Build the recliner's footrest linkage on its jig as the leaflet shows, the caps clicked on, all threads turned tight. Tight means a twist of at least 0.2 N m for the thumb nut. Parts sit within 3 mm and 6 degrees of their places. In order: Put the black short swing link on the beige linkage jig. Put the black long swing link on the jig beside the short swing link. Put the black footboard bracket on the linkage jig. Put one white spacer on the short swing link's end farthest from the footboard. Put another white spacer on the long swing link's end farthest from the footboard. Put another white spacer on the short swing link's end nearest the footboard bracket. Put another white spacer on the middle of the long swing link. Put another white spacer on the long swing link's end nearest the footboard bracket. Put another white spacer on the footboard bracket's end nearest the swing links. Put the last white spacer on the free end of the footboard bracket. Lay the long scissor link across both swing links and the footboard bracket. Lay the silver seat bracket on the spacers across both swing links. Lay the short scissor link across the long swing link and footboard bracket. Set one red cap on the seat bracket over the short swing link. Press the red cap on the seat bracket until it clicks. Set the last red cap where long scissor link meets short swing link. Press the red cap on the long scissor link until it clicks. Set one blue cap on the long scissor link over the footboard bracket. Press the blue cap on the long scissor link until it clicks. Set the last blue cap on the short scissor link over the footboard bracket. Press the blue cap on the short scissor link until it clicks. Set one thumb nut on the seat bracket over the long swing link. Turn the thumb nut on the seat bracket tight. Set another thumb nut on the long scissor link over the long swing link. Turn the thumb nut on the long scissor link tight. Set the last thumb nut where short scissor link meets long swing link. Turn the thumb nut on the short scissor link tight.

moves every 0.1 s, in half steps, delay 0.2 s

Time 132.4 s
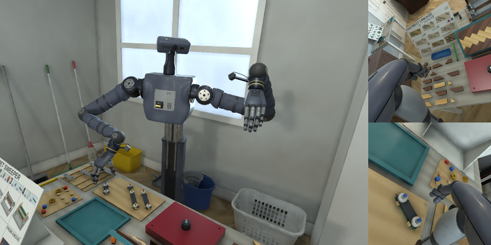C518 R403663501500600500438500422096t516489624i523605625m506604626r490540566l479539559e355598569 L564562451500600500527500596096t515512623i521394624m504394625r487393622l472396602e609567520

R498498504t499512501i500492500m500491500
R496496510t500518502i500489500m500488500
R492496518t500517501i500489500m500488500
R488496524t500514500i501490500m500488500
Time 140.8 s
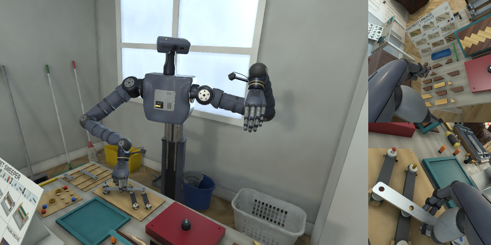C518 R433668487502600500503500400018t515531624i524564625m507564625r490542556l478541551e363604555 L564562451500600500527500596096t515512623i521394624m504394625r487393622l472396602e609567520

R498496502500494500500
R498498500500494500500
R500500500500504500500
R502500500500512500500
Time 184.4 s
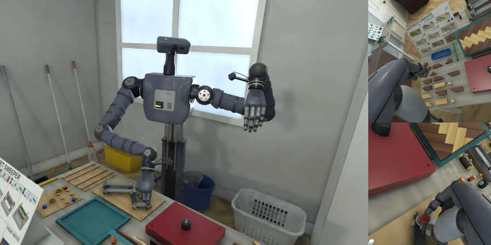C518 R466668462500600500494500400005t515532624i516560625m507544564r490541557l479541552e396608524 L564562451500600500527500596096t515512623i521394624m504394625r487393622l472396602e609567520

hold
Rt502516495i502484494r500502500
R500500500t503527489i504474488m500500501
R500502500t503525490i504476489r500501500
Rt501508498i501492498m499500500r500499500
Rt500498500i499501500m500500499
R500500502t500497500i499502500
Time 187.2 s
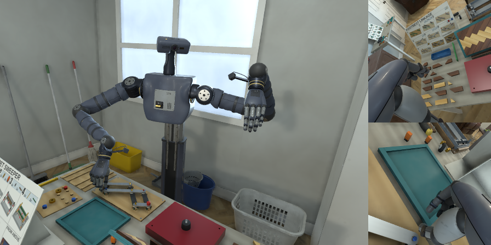C518 R401662480500600500489500401012t515528624i515566625m506543574r490540566l478539559e351586560 L564562451500600500527500596096t515512623i521394624m504394625r487393622l472396602e609567520

R396500529500502500500
R396500529
R396500529500502500500
R398500527500504500500
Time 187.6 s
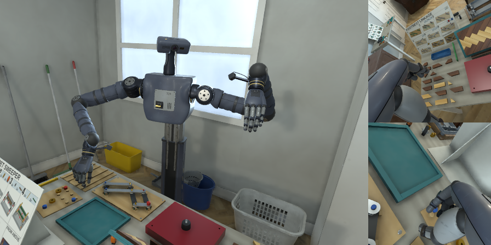C518 R378662487500600500488500401012t515528624i515566625m506543574r490540566l478539559e345577574 L564562451500600500527500596096t515512623i521394624m504394625r487393622l472396602e609567520

R406508525
R420518521e496480514
R446524516
R472526508
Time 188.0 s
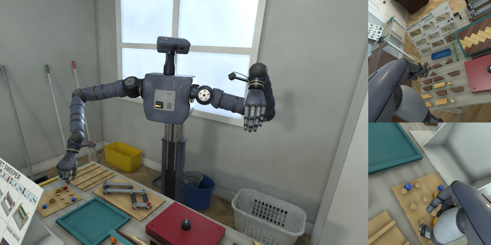C518 R357664492500600500486500401012t515528624i515566625m506543574r490540566l478539559e344571580 L564562451500600500527500596096t515512623i521394624m504394625r487393622l472396602e609567520

R492518504
R498506500
hold
hold
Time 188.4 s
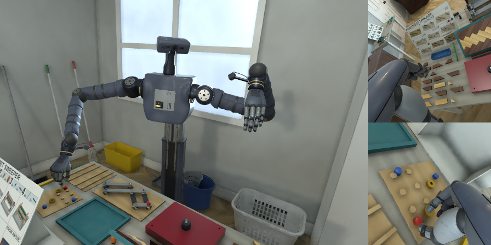C518 R353668493500600500486500401012t515528624i515566625m506543574r490540566l478539559e344571580 L564562451500600500527500596096t515512623i521394624m504394625r487393622l472396602e609567520

R502514500500502500500
R502528502
R502532502
R500524500
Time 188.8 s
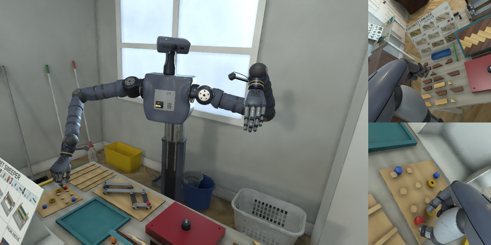C518 R354671493500600500485500401012t515528624i515566625m506543574r490540566l478539559e344573579 L564562451500600500527500596096t515512623i521394624m504394625r487393622l472396602e609567520

R500514500
R500504500
hold
Rt499503500i500497500
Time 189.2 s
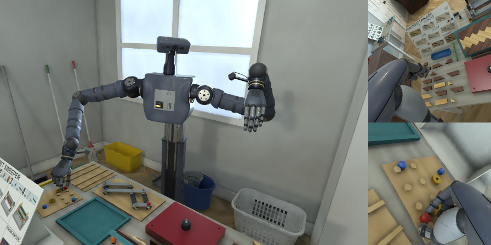C518 R354674493500600500485500401012t515528624i515566625m506543574r490540566l478539559e345575578 L564562451500600500527500596096t515512623i521394624m504394625r487393622l472396602e609567520

Rt499504500i500496500
Rt500504500
Rt500504500i500496500
Ri500496500
Rt500501499i500498499
Rt501506498i501494498m500500498r500500498l501501499
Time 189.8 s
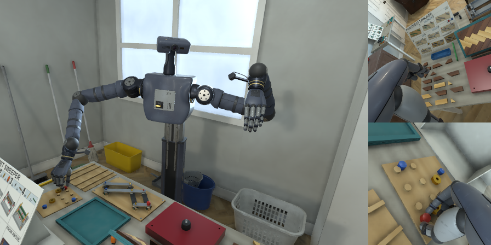C518 R354674493500600500485500401006t515532624i515562626m506543574r490540566l478539559e345575578 L564562451500600500527500596096t515512623i521394624m504394625r487393622l472396602e609567520

Rt502511496i502489496m500500497r500500497l501501497
Rt502512497m500500497
Rt501512497i502489497m500500497r500500497l501500497
Rm500500497r500500497
Rm500500497r500500497l500500498
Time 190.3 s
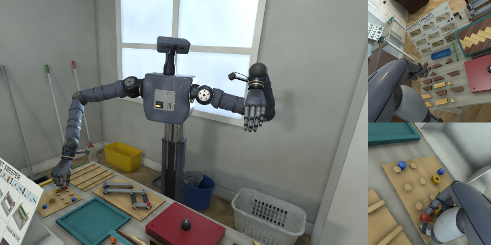C518 R354674493500600500485500401004t515533624i516561625m506544572r490540563l479540557e345575578 L564562451500600500527500596096t515512623i521394624m504394625r487393622l472396602e609567520

Ri501489496m500500497r500500497l500500498
R500498500
R500484500m500500497r500501497l500501498
R504468500
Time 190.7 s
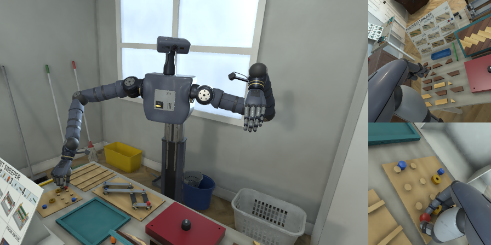C518 R354674493500600500485500401004t515533624i515561625m506544568r491540559l479540554e345575578 L564562451500600500527500596096t515512623i521394624m504394625r487393622l472396602e609567520

R518456500m500500497l500501498
R538452498m500500497r499501499
R568462497500498500500
R594476493
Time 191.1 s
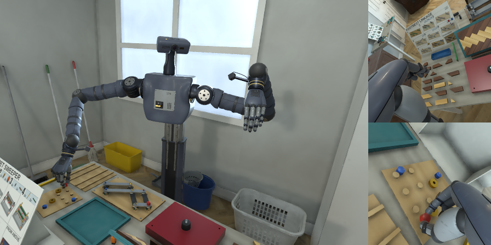C518 R357667493500600500485500401004t515533624i515561625m507544565r491541557l479541552e344571581 L564562451500600500527500596096t515512623i521394624m504394625r487393622l472396602e609567520

R606492493500498500500m500501499r500501499l500501499e506524472
R610498493500498500500
R610500495500496500500
R612502495
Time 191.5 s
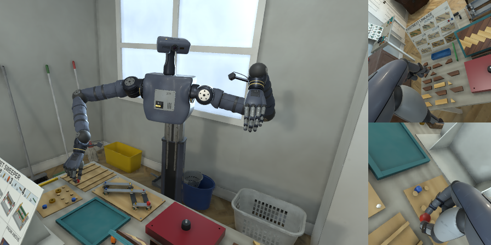C518 R377662492500600500486500401005t515533624i515561625m507545562r490542556l478542551e345576576 L564562451500600500527500596096t515512623i521394624m504394625r487393622l472396602e609567520

R612500495500498500500
R610500495500496500500e528550444
R610502495
R610502493500498500500
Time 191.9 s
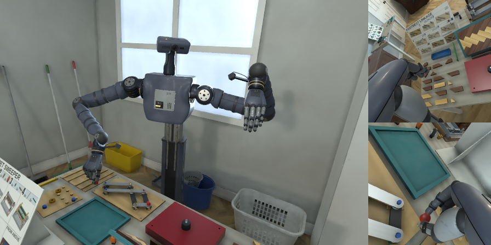C518 R405662491500600500489500401005t515533624i515561625m507545562r490542556l478542551e350587566 L564562451500600500527500596096t515512623i521394624m504394625r487393622l472396602e609567520

R612502495502496500500
R610500495e558554436
R610500495500498500500e564552436
R610500495500498500500e570550441
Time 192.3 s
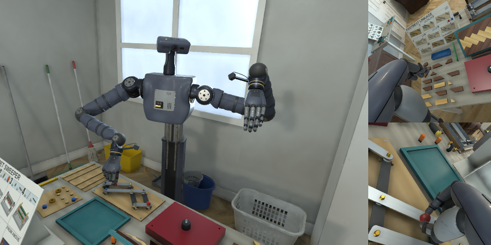C518 R426663490500600500491500400005t515533624i515561625m507545562r490542556l478542551e361600553 L564562451500600500527500596096t515512623i521394624m504394625r487393622l472396602e609567520

R602502495500496500500e572546447
R590504495e568538457
R566508498e552526472
R540510498
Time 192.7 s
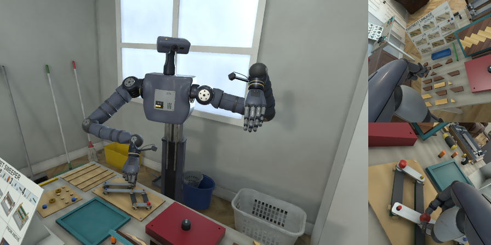C518 R451663488500600500493500400005t515533624i515561625m507545562r490542556l478542551e377610541 L564562451500600500527500596096t515512623i521394624m504394625r487393622l472396602e609567520

R516508498
R504504500
hold
hold
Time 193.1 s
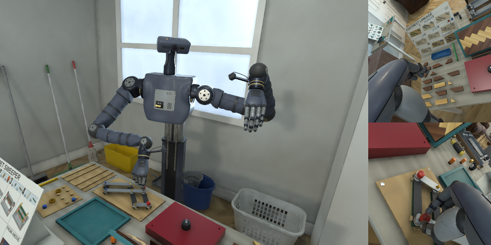C518 R457665488499600500493500400005t515533624i515561625m507545562r490542556l478542551e381612539 L564562451500600500527500596096t515512623i521394624m504394625r487393622l472396602e609567520

R498502500
R498504500
R498506500
R498506500
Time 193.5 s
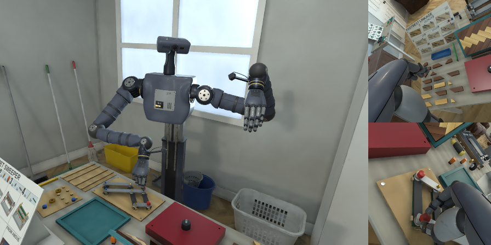C518 R456665488500600500493500400005t515533624i515561625m507545562r490542556l478542551e381612540 L564562451500600500527500596096t515512623i521394624m504394625r487393622l472396602e609567520

R498506500
R500506500
R500504500
hold
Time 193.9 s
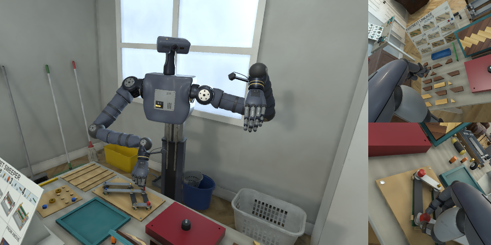C518 R456667488500600500493500400005t515533624i515561625m507545562r490542556l478542551e381612540 L564562451500600500527500596096t515512623i521394624m504394625r487393622l472396602e609567520

hold
R500502500
R500504500t501509497i502491497r500501500
R500504500t500503499i500497499
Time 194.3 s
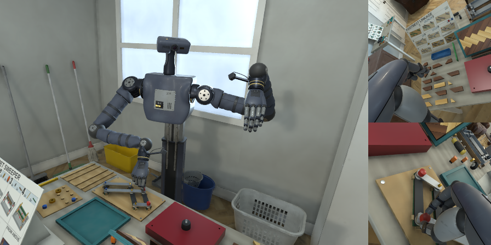C518 R456667488500600500493500400005t515533624i515561625m507545562r490542556l478542551e381612540 L564562451500600500527500596096t515512623i521394624m504394625r487393622l472396602e609567520

Rt500499500i500501500r500499500
Rt500498500i500502500r500499500
Rt500498500i500502500
hold
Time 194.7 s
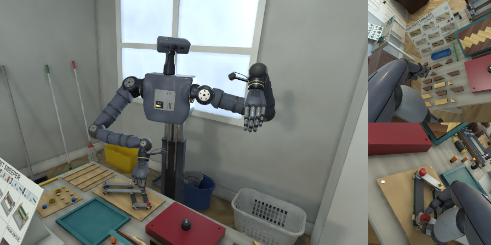C518 R456668488500600500493500400009t515531624i516564625m507545562r490542556l478542551e382613540 L564562451500600500527500596096t515512623i521394624m504394625r487393622l472396602e609567520

R500498500
R500488500t500498500m500499505r500500503l501498502
R500478500t500503500i500498500m500499512r500498510l501497509
R500480500t500504500i500497500
R500490500
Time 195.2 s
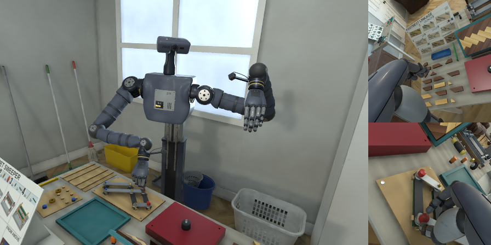C518 R456665488500600500493500400009t515530624i515564625m507544568r490541560l479540554e381612540 L564562451500600500527500596096t515512623i521394624m504394625r487393622l472396602e609567520

Rt500503500i500496500
R500502500t500503500
Rt500503500i500496500
R500504500
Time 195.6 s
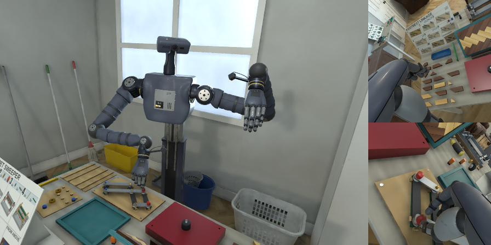C518 R456664488500600500493500400001t515535624i516559625m507544574r490540566l479539559e381612540 L564562451500600500527500596096t515512623i521394624m504394625r487393622l472396602e609567520

R500504500t501513496i502487496m500500498r500501498l500501498
R500506500t500503499i500497499m499500500r500501500l500501500
R500510500t501511496i502490496m500500498r500500498l500500499
R498514502t500497501i500503501m500500501r500500501l500499501
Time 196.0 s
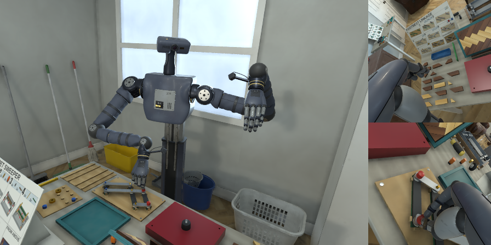C518 R456665488500600500493500400000t515541623i517553624m506544573r490541565l479540558e381612540 L564562451500600500527500596096t515512623i521394624m504394625r487393622l472396602e609567520

R498518502t501504499i501497499m500500499r500500499l500500499
R498520502t501510496i501490496m500500497r500500497l501500498
Rt502512495i502488495
R496520502502500500500m500500497r500500497l501501497
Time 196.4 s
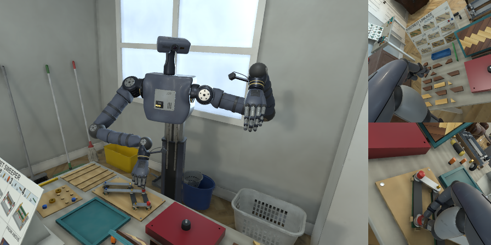C518 R457665488500600499493499400000t515541623i517553624m506544571r490540563l479539557e382612540 L564562451500600500527500596096t515512623i521394624m504394625r487393622l472396602e609567520

Rt502512496m500500497r500500497
R498520502m500500497l500500498
Rm500500497r500500497l500500498
R498516502t502510496i502490496m500500499r500500499
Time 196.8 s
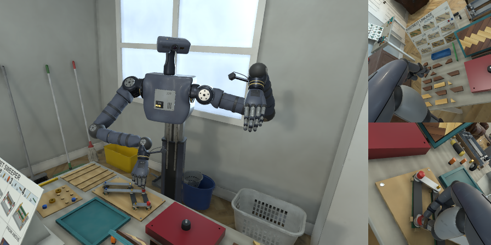C518 R457665488501600499493499400000t515541623i517553624m506544568r490540560l479540555e381613540 L564562451500600500527500596096t515512623i521394624m504394625r487393622l472396602e609567520

R496508502t501504499i500497499m500500502r500500502l500500502
R498502502t500491501i498509501m500499505r500500506l500500503e496496496
R498498502t500487502i498513502m500500506l500499503
R498494502i498513502m500500502r499500504
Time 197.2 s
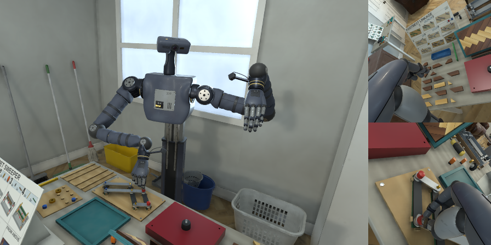C518 R456665488500600500493500400000t515540623i517554624m506544569r491540562l479540555e381612540 L564562451500600500527500596096t515512623i521394624m504394625r487393622l472396602e609567520

R500492500i499506501m500500502l500500502
R500496500m500500502l500500502
R500502500r500500501
R500510500l500500501
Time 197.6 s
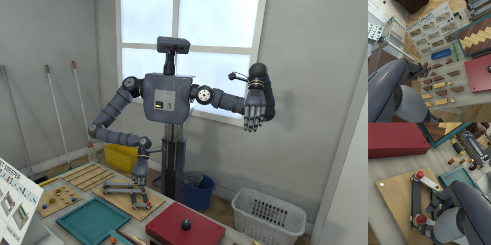C518 R456664488500600500493500400011t515529625i515566626m507544573r490540566l478539558e381612540 L564562451500600500527500596096t515512623i521394624m504394625r487393622l472396602e609567520

R500514500l501500501
R500514500
R500512500
R500508500
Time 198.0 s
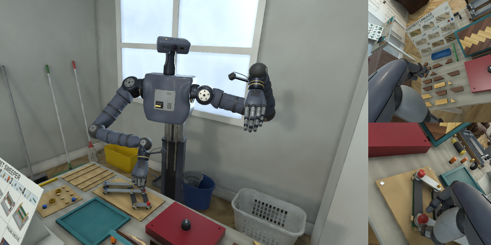C518 R456667488500600500493500400012t515528625i515566626m507544574r490540566l479539559e381613540 L564562451500600500527500596096t515512623i521394624m504394625r487393622l472396602e609567520

hold
hold
Rt500505500i501495500
Rt500506500i501494500
Rt500506500i501494500
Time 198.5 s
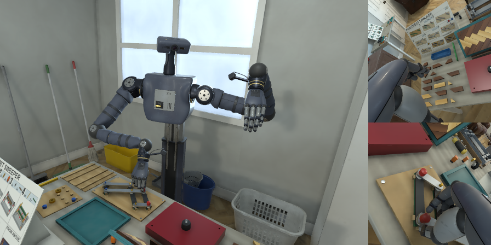C518 R456668488500600500493500400011t515528625i515565626m507544574r490540566l479539559e382613541 L564562451500600500527500596096t515512623i521394624m504394625r487393622l472396602e609567520

Rt500502499i500497499
Rt500506498i500494498m500500499r500500499
Rt501511496i501489496m500500497r500500497l500500498
Rt501514495i502486495
Rt501514496m500500497r500500497l501500497
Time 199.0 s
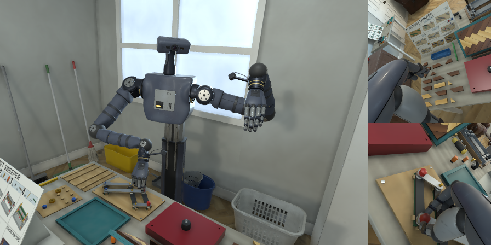C518 R456668488500600500493500400005t515532624i515560625m507544572r490540565l479539558e382613541 L564562451500600500527500596096t515512623i521394624m504394625r487393622l472396602e609567520

Ri502487496m500500497r500500497
Rm500500497r500500497l501501498
Rm500500497r500500497l500500498
hold
R500496500t501513496m500500497r500501497l500500498
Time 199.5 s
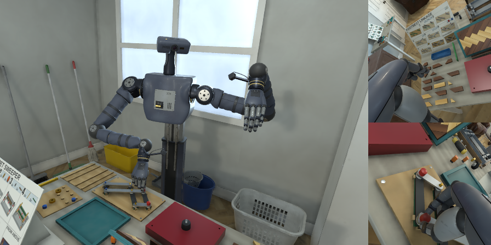C518 R456668488500600500493500400005t515533624i515560626m507544568r490540560l479540555e382613541 L564562451500600500527500596096t515512623i521394624m504394625r487393622l472396602e609567520

R500494500
Rm500500497r500501498l500501498
hold
Rm500501497r500501498
